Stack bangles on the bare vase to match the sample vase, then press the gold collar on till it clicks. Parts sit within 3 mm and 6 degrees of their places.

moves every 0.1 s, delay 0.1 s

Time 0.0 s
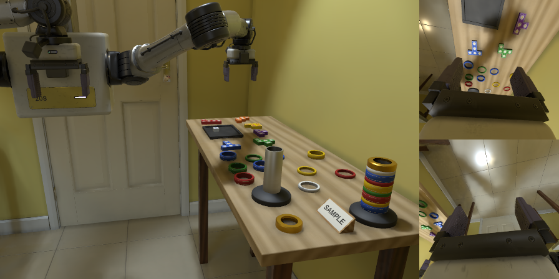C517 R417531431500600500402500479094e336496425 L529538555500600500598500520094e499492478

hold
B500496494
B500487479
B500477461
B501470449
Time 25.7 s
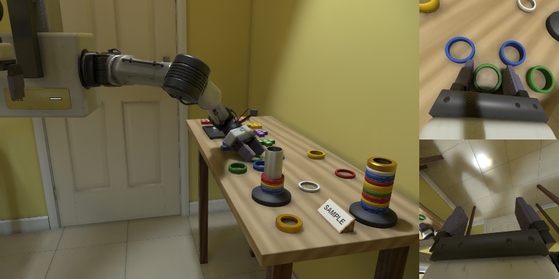C517 R384531422500600500400500497094e303496430 L541593500564557449438500422057e486524458

hold
L500500500
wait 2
L500487495
L500474488500502500500e489483490
L500468474499505500500e482477484
L501469462499507500500
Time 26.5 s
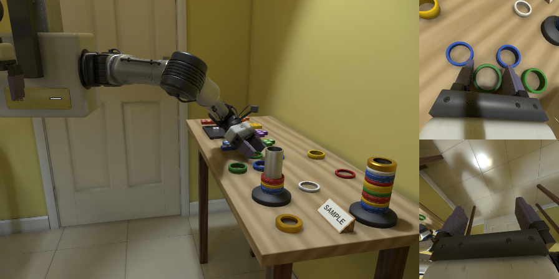C517 R384531422500600500400500497094e303496430 L540588498564558449437500422056e484521456

L501470456500508500500
L501471454500508500500
L501471455500508500500e472480484
L501470454500509500500e473478487
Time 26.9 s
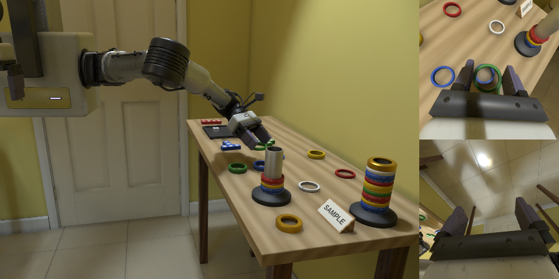C517 R384531422500600500400500497094e303496430 L541575482558558442429500429056e473513448

L501470455500509500500
L501471454500509499500
L501472454499509499500
L501475453499509500500e481486494
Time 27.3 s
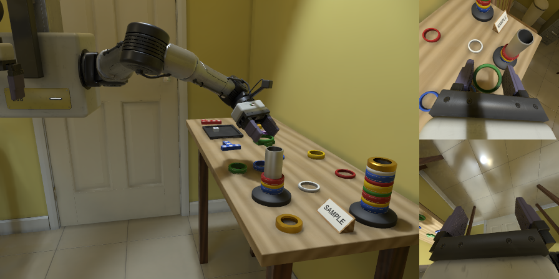C517 R384531422500600500400500497094e303496430 L542563462550558435421500439056e462505442

L501482451500509500500e483489495
L501490450500509500500
L500500456500508500500
L500504466500506500500
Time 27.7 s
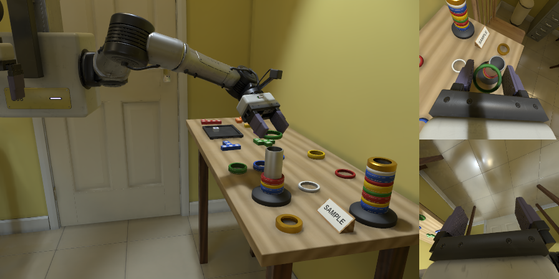C517 R384531422500600500400500497094e303496430 L542555442541557429414500450056e455501440

L500505482
L500502494500501500500
hold
hold
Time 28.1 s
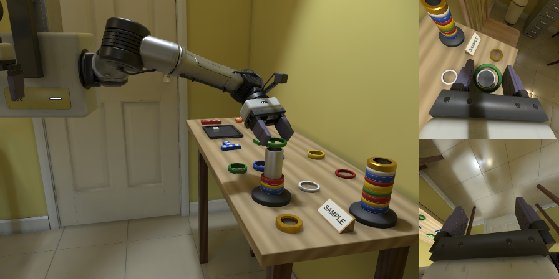C517 R384531422500600500400500497094e303496430 L542557433537557427411500455056e453503439

hold
L501505500
L501511500
L501514500
L500514500
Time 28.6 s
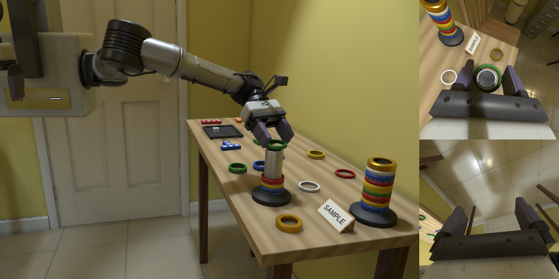C517 R384531422500600500400500497094e303496430 L543559433537558427411500455056e454505439

L500518500499500499500e504507500
L500524500498500499500
L500528501498500499500
L500528501498500499500
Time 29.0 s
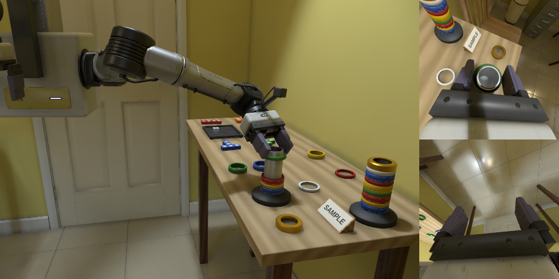C517 R384531422500600500400500497094e303496430 L543566433538556426411500455056e455509438

L499524500
L500518500499500500516
L500510500
hold
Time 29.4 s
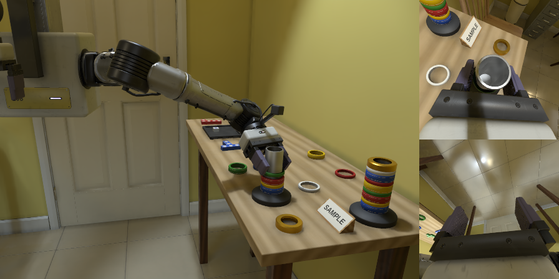C517 R384531422500600500400500497094e303496430 L542576433538554425411500455056e457516438

hold
hold
hold
L500500500
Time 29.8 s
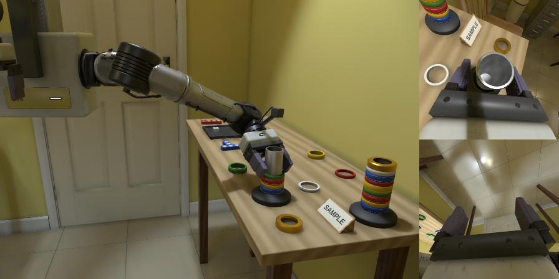C517 R384531422500600500400500497094e303496430 L542577433538554425411500455072e458516438

hold
hold
L493499514
L488497529e503495502
L493497542500497500500e511495506
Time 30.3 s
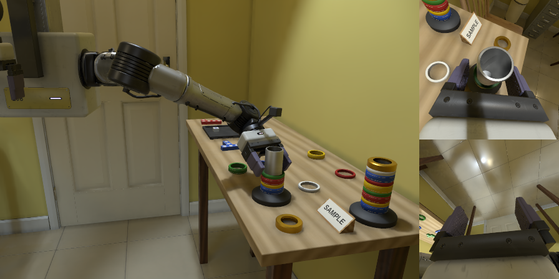C517 R384531422500600500400500497094e303496430 L541577437538554425411500455072e458516438

L506499548500494500500e520499510
L522501549501492500500e528505514
L533503545501490500500e534507519
L539504542501489500500
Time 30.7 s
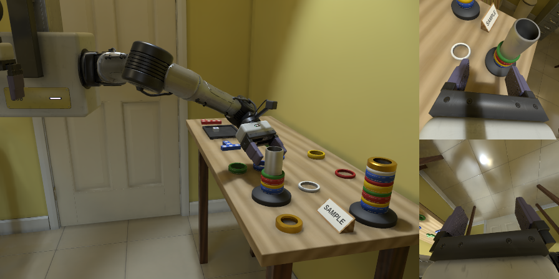C517 R384531422500600500400500497094e303496430 L545577456544555429415500447072e465516442

L540504542500488501500
L540503542500488501500
L540503542501488500500
L539504541501488500500
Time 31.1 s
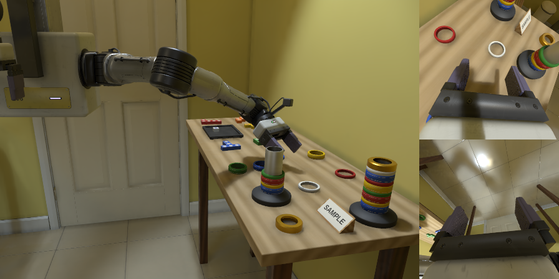C517 R384531422500600500400500497094e303496430 L561578473555555438425499433072e479519451

L539504541501488500500
L540504542501488500500e528506530
L540504542500488500500e527504532
L540504542500488501500
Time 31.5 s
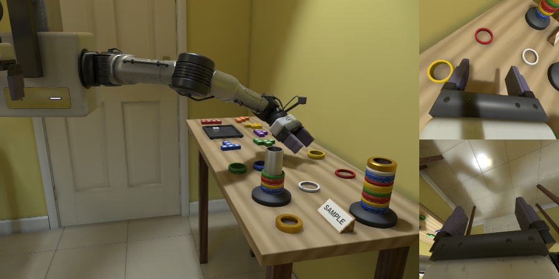C517 R384531422500600500400500497094e303496430 L578580491564556448437500422072e490523463

L539503540501488501500
L533503535501489500500
L525503527500492500500
L514502515500495500500
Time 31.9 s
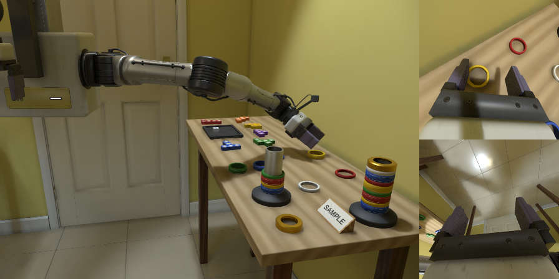C517 R384531422500600500400500497094e303496430 L593582506571557459450500413072e500525476

L505500505
hold
hold
hold
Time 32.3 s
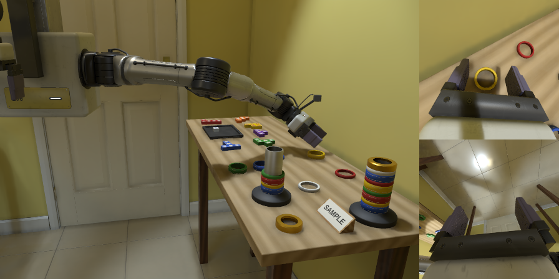C517 R384531422500600500400500497094e303496430 L595582509572557461453500412072e502526480

hold
L500511499
L500522498
L500525499
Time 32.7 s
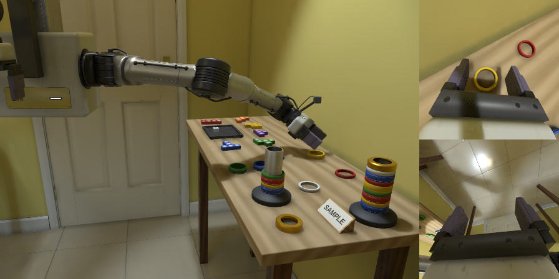C517 R384531422500600500400500497094e303496430 L595585509572557461453500412072e502527480

L499521501500500500478
L500514501
L500508500
hold
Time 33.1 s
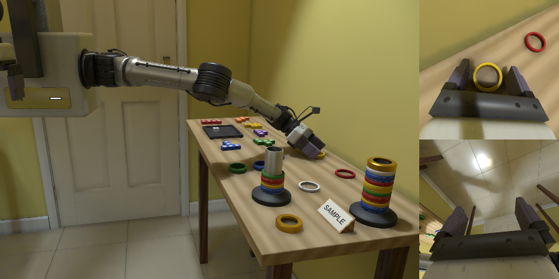C517 R384531422500600500400500497094e303496430 L595592509572557461453500412067e503530482

hold
hold
L496487494500502500500
L491474486500503500493
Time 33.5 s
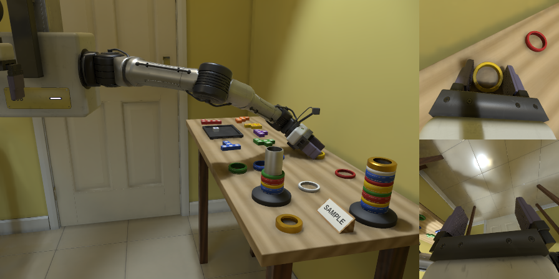C517 R384531422500600500400500497094e303496430 L595592509572557461453500412057e503531482

L482470472500506500504
Re500500500 L474473461500509500500e480481467
L469476456500511500500
L468477456500511500500
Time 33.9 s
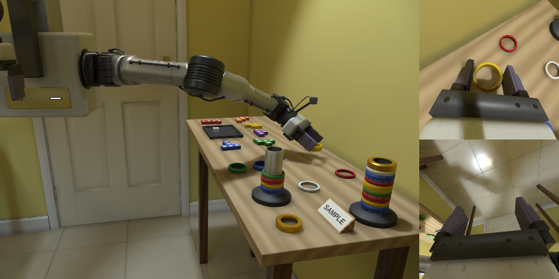C517 R384531422500600500400500497094e303496430 L586581496568557455444500417057e497525472

L468477455500511500500
L469476455500511500500
L469476455500511500500
L468477455500511500500e470481475
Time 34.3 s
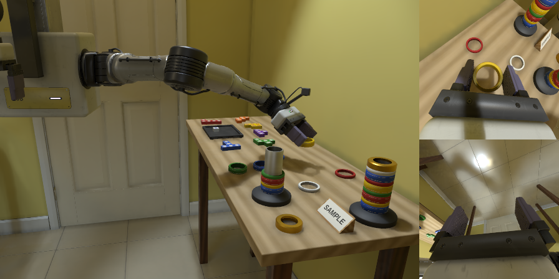C517 R384531422500600500400500497094e303496430 L574571478561557445432500426057e486518458

L468477455499511500500
L468477455500511501500
L468478454500511501500
L467482454500511500500
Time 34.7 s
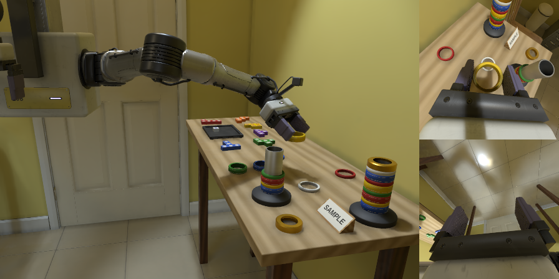C517 R384531422500600500400500497094e303496430 L560561459551558436422500437057e473511448

L467487454500511500500
L467492454500511500500e467491485
L471497459500510500500
L477500468500508500500
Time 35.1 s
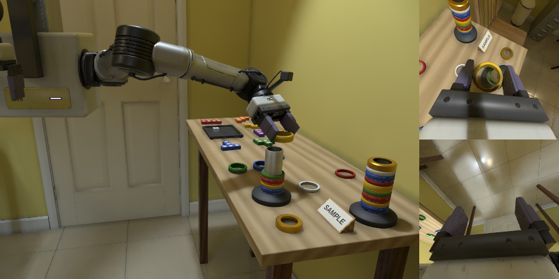C517 R384531422500600500400500497094e303496430 L547556440541557429413500450057e458507440

L487501482
L495500493
hold
hold
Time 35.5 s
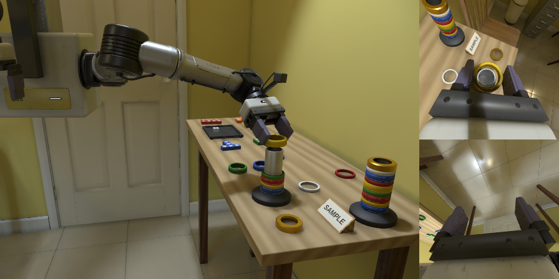C517 R384531422500600500400500497094e303496430 L542556434537558427411500455057e452506438

L500507500
L500513499
L500517499
L501518500
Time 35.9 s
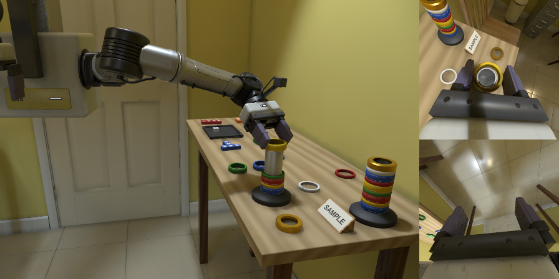C517 R384531422500600500400500497094e303496430 L542560433537558427411500455057e453508437

L501524500
L500530500e506515500
L499529500499500500500
L500523500499500500515
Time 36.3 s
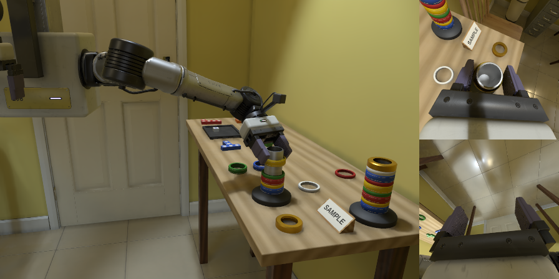C517 R384531422500600500400500497094e303496430 L542570433537557427411500455057e454514437

L500514500
hold
hold
hold
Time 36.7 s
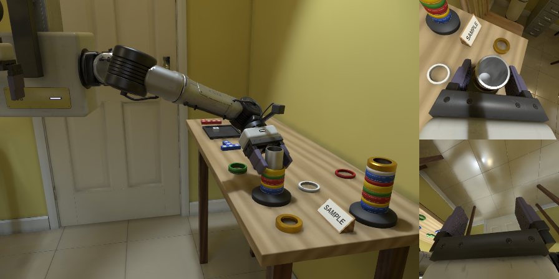C517 R384531422500600500400500497094e303496430 L542575433537557427411500455070e456518437

hold
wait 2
L493498515
L487497530
L489498543501499500500e508497504
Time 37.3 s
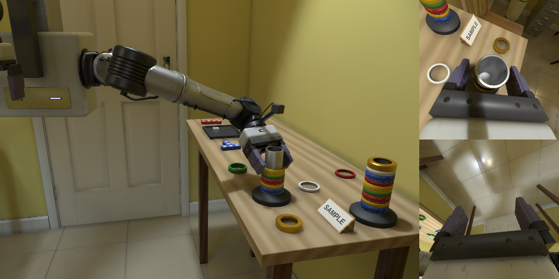C517 R384531422500600500400500497094e303496430 L541575435537557427411500455072e455517437

L500500547500498500500
L523502539500495500500
L545504526500493500500
L556506517500492500500
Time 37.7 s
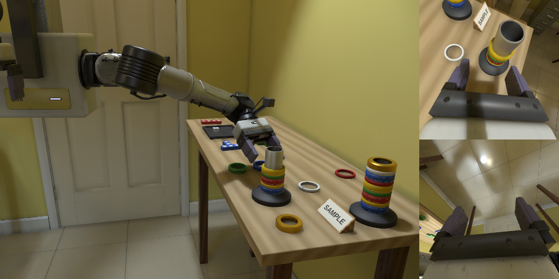C517 R384531422500600500400500497094e303496430 L542575452540557428413500451072e462518440

L558506516500492500500e537509524
L557506516500492500500e536509526
L557506515500491500500e535510528
L558507515500491500500e534511530
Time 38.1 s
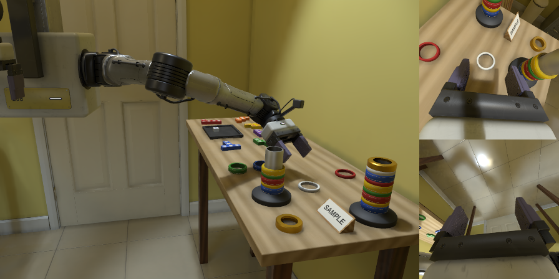C517 R384531422500600500400500497094e303496430 L565577459547557433418500442072e478522451

L558507515500491500500e533513534
L558506516500492499500e533514538
L556506515500492499500
L549506513500492500500
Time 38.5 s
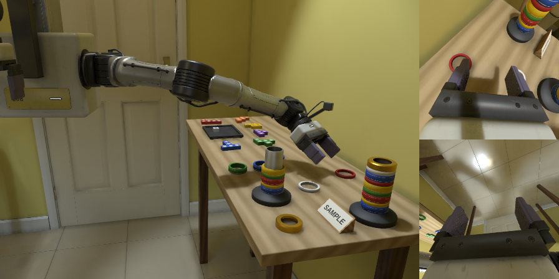C517 R384531422500600500400500497094e303496430 L589580465554557439426499433072e492528465

L538504510500494500500
L522502505500496499500
hold
hold
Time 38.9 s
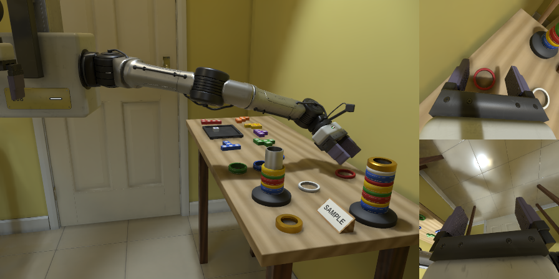C517 R384531422500600500400500497094e303496430 L605582470559557444431500427072e501533479

L500500499500500500500
hold
hold
hold
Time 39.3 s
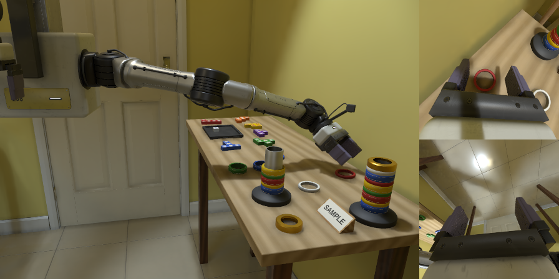C517 R384531422500600500400500497094e303496430 L605582470560557444432500427072e501533479

hold
L499511500
L500521501
L500525501
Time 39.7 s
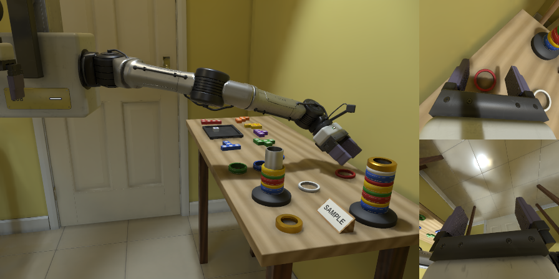C517 R384531422500600500400500497094e303496430 L605583470560557444432500427072e501534479

L500522500500500500479
L500515500
L500508500
hold
